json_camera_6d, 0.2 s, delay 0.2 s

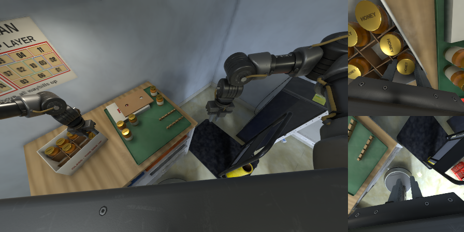R 207 15 607, 0 58 82, 100 -7 5, 22. L -489 113 697, 0 57 82, 97 -18 13, 45. Base. Head -5 55. Camera 728, 0 -57 -82
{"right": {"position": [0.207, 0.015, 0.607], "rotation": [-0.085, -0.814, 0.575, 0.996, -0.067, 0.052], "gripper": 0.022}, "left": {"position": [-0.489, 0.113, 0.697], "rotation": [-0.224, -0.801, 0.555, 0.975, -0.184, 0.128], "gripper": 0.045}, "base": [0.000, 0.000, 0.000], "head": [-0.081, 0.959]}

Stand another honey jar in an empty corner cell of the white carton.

{"right": {"position": [0.207, 0.015, 0.607], "rotation": [-0.085, -0.814, 0.575, 0.996, -0.067, 0.052], "gripper": 0.022}, "left": {"position": [-0.489, 0.115, 0.697], "rotation": [-0.232, -0.800, 0.553, 0.973, -0.190, 0.133], "gripper": 0.060}, "base": [0.000, 0.000, 0.000], "head": [-0.081, 0.959]}
